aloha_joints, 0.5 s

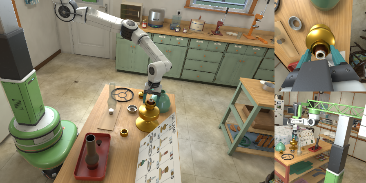R joints -8 80 110 55 -93 -68 -132, 874 -230 186, 0 1 -100, 99 -12 -1, 68. Torso joints 612. Base. Camera 782 -1097 840, 0 83 -56, 99 6 9
[-0.138, 1.392, 1.925, 0.965, -1.620, -1.188, -2.300, 0.72, 0.612, 0.000, 0.000, 0.000]

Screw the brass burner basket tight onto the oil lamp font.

[-0.137, 1.391, 1.924, 0.962, -1.620, -1.188, -2.300, 0.54, 0.612, 0.000, 0.000, 0.000]
